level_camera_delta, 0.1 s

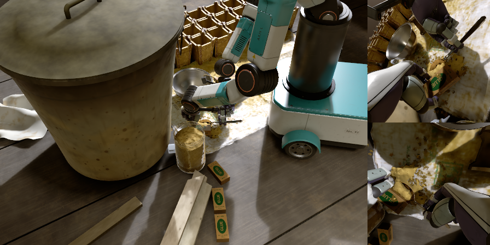R 110 1155 1095, 0 39 -92, 2 92 39, 0, tips 15 41 121, 24 54 121, 6 55 122, -8 29 64, -17 31 56. L -14 1156 1065, -13 96 -26, -5 -27 -96, 36, tips 15 -19 122, 24 -71 123, 6 -71 122, -8 -28 65, -16 -31 57. Camera 1204, -3 72 69, 100 4 0

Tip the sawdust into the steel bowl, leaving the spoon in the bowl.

R507482500483502503500t500509496i498495498m501496498r500500499l500500501 L507482500500500500485t501490498i499508499m500504499r500500498l501500501
